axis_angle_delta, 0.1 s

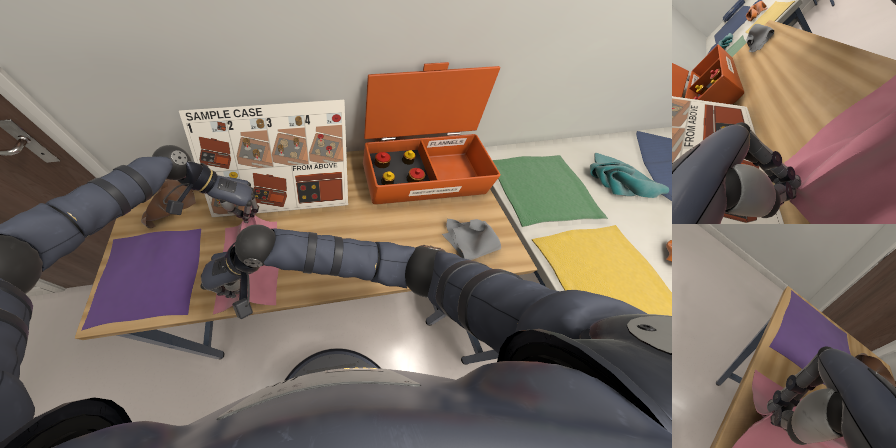R 341 204 923, 0 0 -100, 9 100 0, 0, tips 13 38 125, 23 45 124, 6 49 126, -10 43 56, -22 42 51. L 547 179 921, 0 0 -100, 10 100 0, 0, tips 13 -41 124, 24 -45 124, 6 -48 125, -10 -43 56, -22 -42 51. Base. Head -8 58. Camera 119 -9 1524, 52 -7 -85, -14 -99 0

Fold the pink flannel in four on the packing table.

right position: -1.0 -0.2 2.4; rotation: 0.01 0.00 1.00 1.2; gripper: 0.0; thumb: 0.8 4.3 -2.6; index: -0.7 -1.7 -1.0; middle: -0.3 -2.2 -1.5; ring: 0.0 0.0 0.0; little: 0.0 0.0 0.0
left position: -1.0 0.3 2.3; rotation: -0.01 0.00 1.00 1.0; thumb: 0.8 -4.2 -2.6; index: -0.8 1.8 -1.0; middle: -0.2 2.0 -1.4; ring: -0.1 0.0 0.0; little: 0.0 0.0 0.0
base: 0.0 0.0 0.0
